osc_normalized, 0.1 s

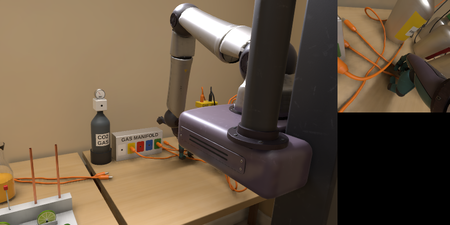R 519 -138 789, 0 0 -100, 26 -97 0, 9, tips 18 30 106, 18 65 108, 6 43 75, -10 40 67, -22 39 59. Base. Camera -303 462 1253, 83 -50 -25, -51 -86 4

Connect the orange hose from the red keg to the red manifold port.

[-0.001, 0.000, -0.004, 0.000, 0.000, 0.000, 0.81, 0.000, 0.000, 0.000, 0.000, 0.000, 0.000, 0.000, 0.000, 0.000, 0.000, 0.000, 0.000, 0.000, 0.000, 0.000, 0.000, 0.000, 0.000]
